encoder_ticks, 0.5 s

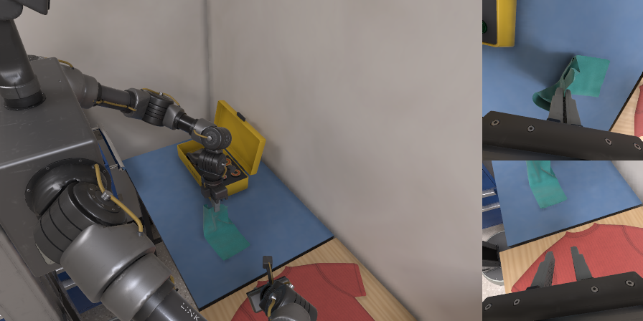R joints 40 61 -77 104 -32 -4 30, 435 -276 156, 24 57 -79, 97 -17 17, 30. L joints 55 14 -81 78 -77 -30 147, 477 88 120, 0 -8 -100, 1 -100 8, 2. Torso joints 930. Base. Camera 88 -672 1072, 41 64 -65, 85 -52 3
2502,2740,1170,3228,1686,1997,2391,30,2679,2208,1128,2934,1169,1704,3717,2,930,0,0,2048

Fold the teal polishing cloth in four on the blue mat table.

2501,2738,1170,3226,1687,1998,2389,30,2644,2223,1114,3018,1234,1673,3875,0,931,0,0,2048
